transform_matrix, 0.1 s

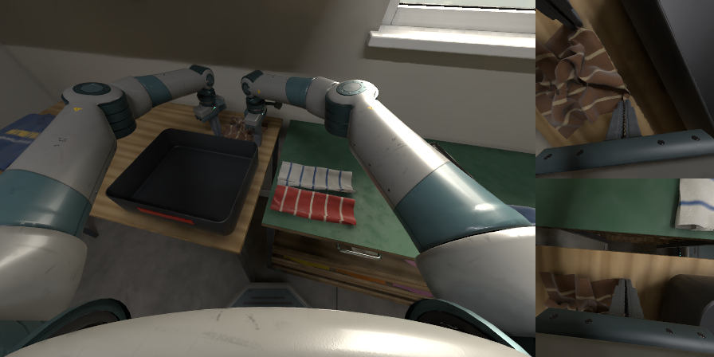R 751 43 13, 3 -1 -100, -95 30 -3, 3. L 800 231 13, 2 -1 -100, -81 58 -3, 3. Base. Head 0 52. Camera 131 1 551, 61 0 -79, 0 -100 0
right matrix: -0.301 -0.953 0.028 0.751 -0.954 0.301 -0.011 0.043 0.002 -0.030 -1.000 0.013; gripper: 0.003
left matrix: -0.584 -0.811 0.023 0.800 -0.812 0.584 -0.013 0.231 -0.003 -0.026 -1.000 0.013; gripper: 0.003
base: 0.000 0.000 0.000
head: 0.001 0.908

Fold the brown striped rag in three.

right matrix: -0.285 -0.958 0.044 0.752 -0.959 0.284 -0.011 0.042 -0.002 -0.045 -0.999 0.023; gripper: 0.005
left matrix: -0.541 -0.840 0.030 0.801 -0.841 0.541 -0.012 0.235 -0.006 -0.032 -0.999 0.020; gripper: 0.006
head: 0.004 0.907
